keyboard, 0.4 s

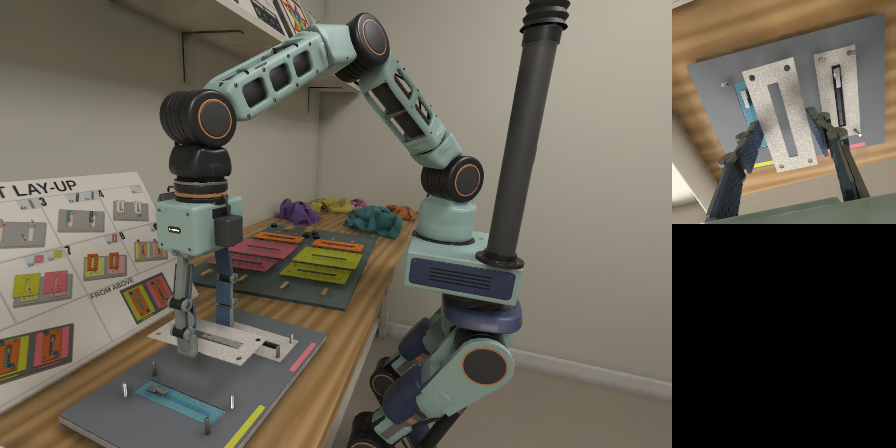R -165 266 424, 1 100 0, 34 0 94, 63. Base. Camera 359, 2 24 97, 100 -6 0

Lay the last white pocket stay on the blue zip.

> a18 f29 s50 e2 x4
